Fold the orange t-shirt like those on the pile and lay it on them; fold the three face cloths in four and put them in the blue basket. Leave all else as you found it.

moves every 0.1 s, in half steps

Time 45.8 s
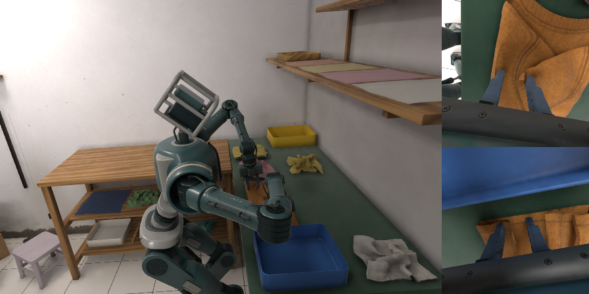C521 R546677475514599500401514495035e525615401 L525676554509600500599491504036e503589619

R478498500500500513500 L473500500500500513500
R477500498500500513500e501492502 L472500498500500513500e501502502
R477498498500500513500 L472496498500500513500
R478490500499500512500 L473492500500500513500
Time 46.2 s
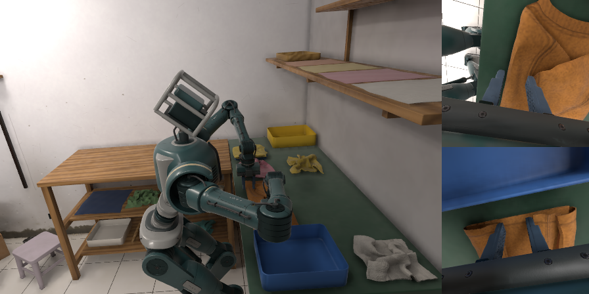C521 R541677475504600500400504495035e525614401 L519675553499600500600501505036e503589619

R478480500499500507500 L476482500501500511500
R478470500 L482472500500500509500
R472460498 L488458499
R469450499 L497450499
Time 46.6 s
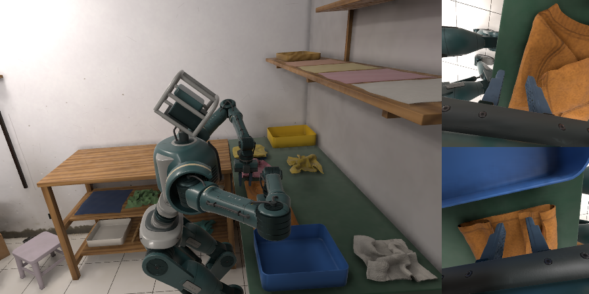C521 R535671475501600500400501495035e524611400 L515669553493600500600507505036e501587620

R466444498 L504450500
R469448499 L509456500e485478501
R480468501 L507474501
R493490499
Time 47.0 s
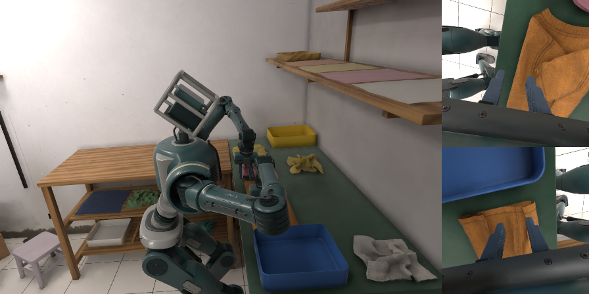C521 R529661474501600500400501495035e523607399 L516660553493600500600507505036e497583621

hold
hold
R500500500500494500500 L508500489500508500500
R498502501500484500500 L520498477499516498500
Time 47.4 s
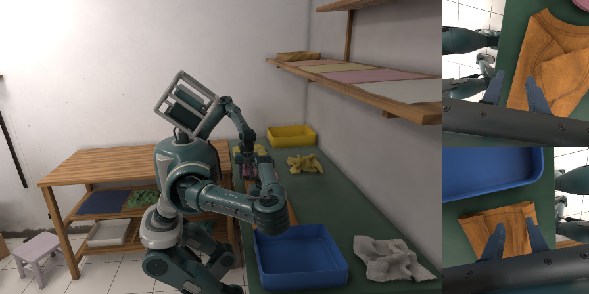C521 R529660474501600500400501493035e523607399 L517660552493600500600507502036e498583620

R498502501502476499500 L531496467499524498500
R498502501502472499500 L538496460499530498500
R498502501502468499500 L541496456498534496500
R496502502502468499500 L541496456498534496500
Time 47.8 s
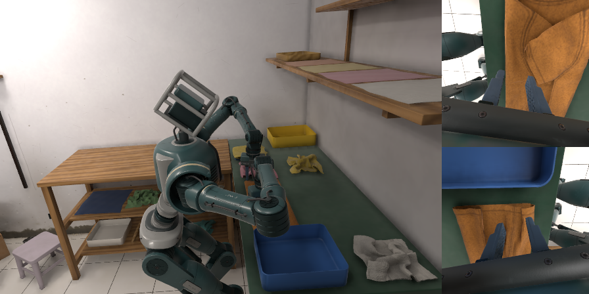C521 R529661475501600501404501473035e523608399 L525659544494600501598506481036e507583612

R496502502504468498500 L541496456498532496500e533498458
R497502499502468499500 L541496456498532496503e530498457
R497502499502468499500 L541496456498534496500e529502459
R496502502502468499503 L542496458498532496500
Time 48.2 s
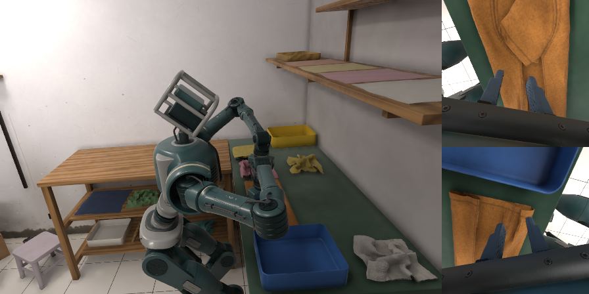C521 R528661475502600503413503450035e522609398 L534658535497600501590503457039e514583603

R496502502502468499500 L541496456498532496500
R496502502502468499500 L541496456498532496500
R496502502502468499500e496494497 L541496456498532496500
R496502500504468498500 L540496454498534496500
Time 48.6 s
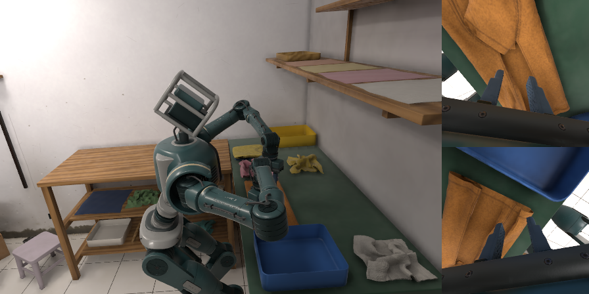C521 R527662475502600504428504431038e521609397 L543657525499600500577501436039e520586594

R496500500504470498500 L531500450499534498500
R498502501502470499500 L523504442503532501500e524508440
R496502502502468499500 L519508438504532500500e523508432
R496502500502468499500 L516510435504532500500e520512431
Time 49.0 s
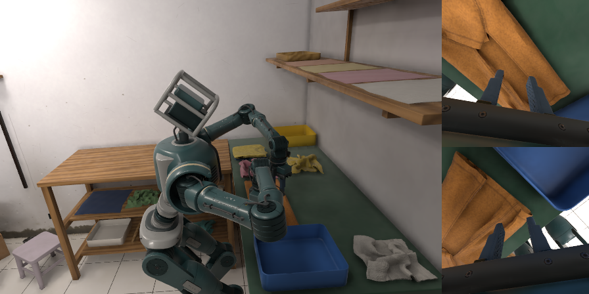C521 R526662475502600507447506416038e520609396 L549658513499600502559502419039e525588581

R496502500502468499500 L514510436503532501500e516516432
R496502502502468499500 L516510435503532501500e513518430
R496502502502468499500 L516510435503532501500e509518427
R496502502501468497503 L516510435504534500500
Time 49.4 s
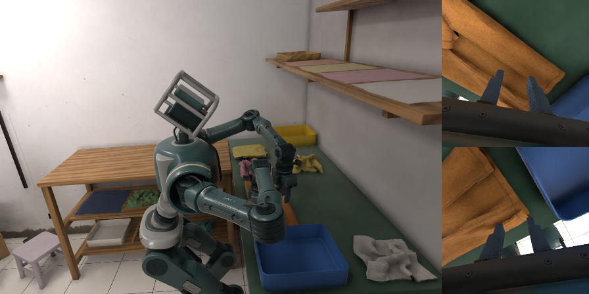C521 R525663475501600508469508405038e520610396 L553660499499600505537505407039e528592565

R496502502503468496500 L516510435504534500500
R496502500504468498500 L516510435504532503500
R497502499502470499500 L516508435503532501500
R497506499502472499500 L515514438503530501500
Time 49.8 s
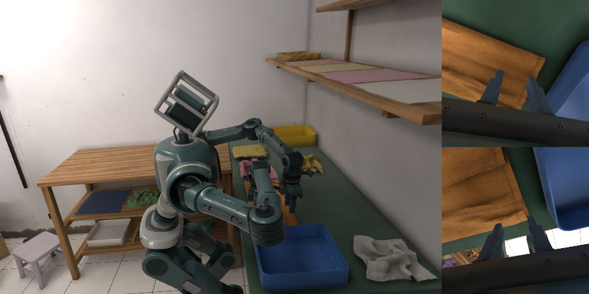C521 R525663475500600510493510401041e519611395 L556662484499600509512509401039e528598548

R497528499502480499500 L510534451504520500500
R498552496503490501500 L504554467504510500500e489532450
R498556496503498501500 L502556481e495534471
R499544498 L503544488e503552488
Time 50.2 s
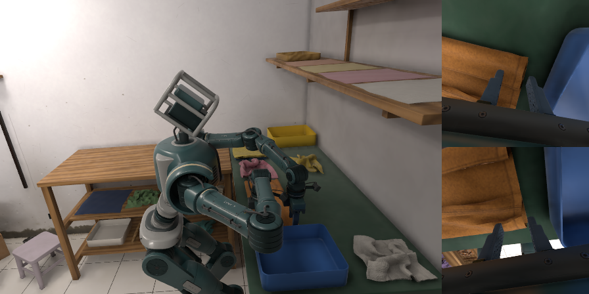C521 R524672475499599511502511401041e518616394 L558672477499599512502512401039e526606537

R500524500 L501524493e504546500
R500506500502500499500
hold
hold
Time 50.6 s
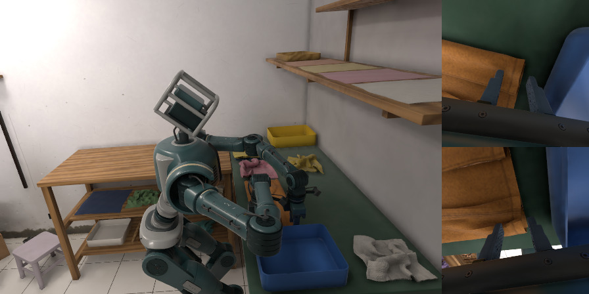C521 R524675475500599512502512401041e517617393 L558675476500599512502512401039e526611536

hold
R500504500 L501504502
R500508500 L501510502502500499500
R502510499 L500512504
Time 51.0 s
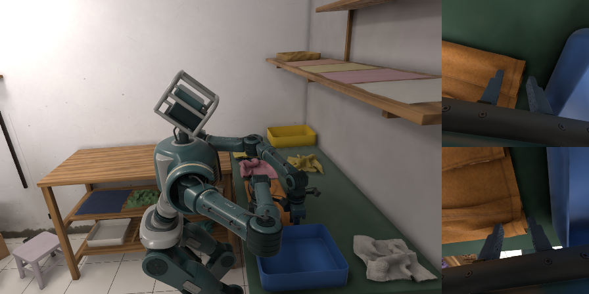C521 R524676475499599512502512401041e517618393 L558676476500599512502512401039e526612536

R503508501 L499512503
R501508502 L500510504
R500508500 L500510504
R500506500 L501508502
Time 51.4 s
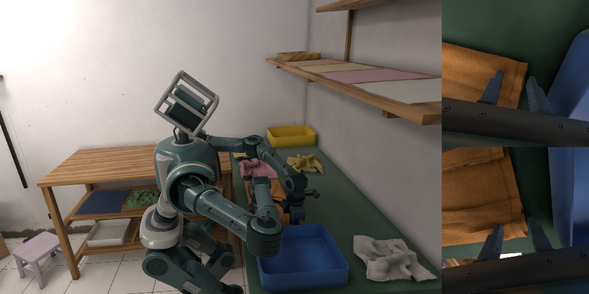C521 R524677475500599512502512401041e518619393 L558678477500599512502512401039e527613537

hold
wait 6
R500502500500500500497
R500504500500500500508 L498502501
R500504500 L498504501
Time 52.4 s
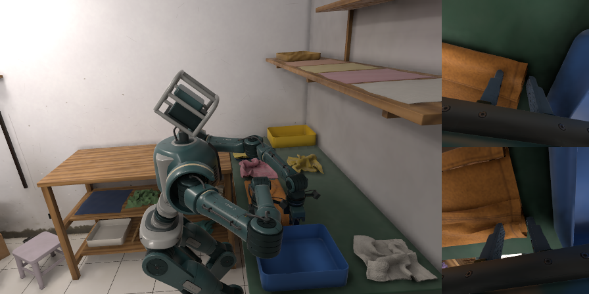C521 R524678475500599512502512401038e518619393 L558679477500599512502512401039e527613537

R500504500 L500506500
R500506500 L500506500
R500506500 L500506500
R499504503 L501508502
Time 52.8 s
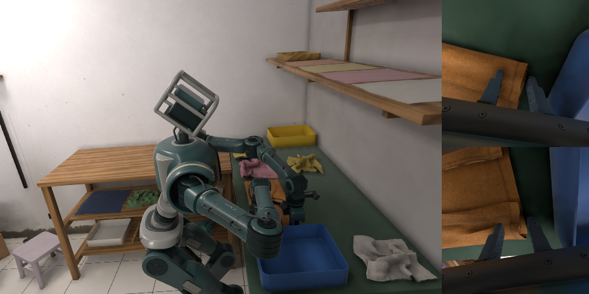C521 R524679475500599512502512401039e518620393 L558680477500599512502512401039e527614537

R499504503 L501508502
R500506500
hold
hold
R500504500500500500496 L501508502502500499497
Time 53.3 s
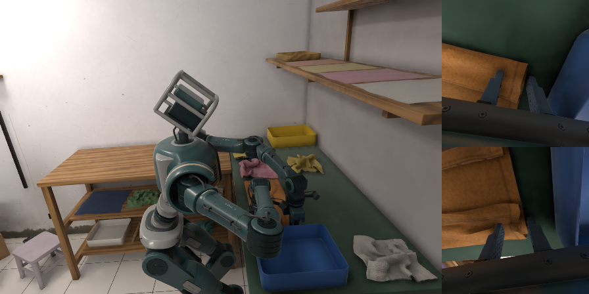C521 R524679475500599512502512401039e518620394 L558680477500599512502512401039e527614538

R501504502 L500506504
R500504504501500502496 L502506508503500501496
R501504506 L500506509
R501504506500500500495 L500504509502500499492
